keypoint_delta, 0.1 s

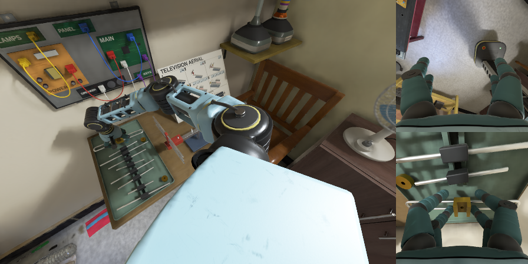R -401 590 402, -12 97 21, -86 0 -51, 45, tips 19 -31 131, 19 30 131, -19 23 135, -19 -23 135. L -407 305 -375, 0 100 0, 41 0 91, 112, tips 19 66 131, 19 -66 131, -19 -66 131, -19 66 131. Base. Head -66 52. Camera 1416, 0 79 62, 100 0 0

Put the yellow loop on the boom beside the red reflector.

R507470485514501498498501510t500500500i500500500m500488497r500512497 L501500500499500499499500499 B500500500
